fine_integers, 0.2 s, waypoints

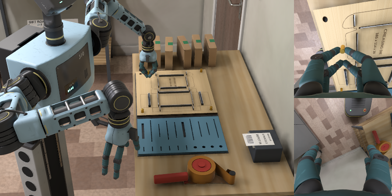R 437 -254 1168, 0 0 -100, 0 100 0, 112, tips 19 -66 131, 19 66 131, -19 66 131, -19 -66 131. L 97 625 875, 0 -1 -100, 94 35 0, 7, tips 19 10 131, 19 -13 131, -19 -5 130, -19 6 130. Base. Camera 937 -1082 2056, -37 73 -57, 90 44 -2
43723,-25405,116822,0,-31394,-4,11170,1858,-6585,13116,1857,6570,13121,-1857,6570,13121,-1857,-6569,13122,9687,62468,87506,17869,25766,-55,654,1860,1001,13069,1857,-1273,13114,-1857,-507,13017,-1857,615,13000,0,0,0

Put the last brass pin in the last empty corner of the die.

43720,-25409,116842,2,-31390,-10,11170,1858,-6583,13117,1857,6567,13123,-1857,6567,13123,-1857,-6567,13123,4327,66013,87123,16510,26684,-8,0,1860,93,12668,1857,267,12425,-1857,709,12403,-1857,-569,12392,-6,0,-2
